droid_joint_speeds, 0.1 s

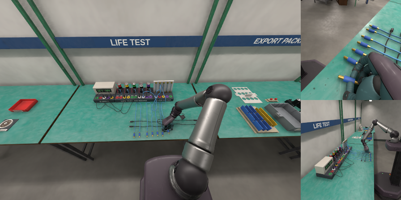R joints 31 64 25 94 2 62 -105, 381 -4 -5, -44 -9 -89, -20 98 0, 0, tips 19 36 105, 19 58 106, 7 44 68, -10 40 61, -21 40 55. Torso joints 701. Base. Camera 21 150 786, 67 -2 -74, -3 -100 0

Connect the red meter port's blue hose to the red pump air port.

[0.01, -0.04, 0.01, 0.05, 0.01, -0.01, 0.00, 1.00, 0.000, 0.000, 0.000, 0.000, 0.000, 0.000, 0.000, 0.000, -0.023, 0.001, 0.009, -0.022, -0.003, 0.011, -0.013, 0.000, 0.000, 0.000, 0.00]
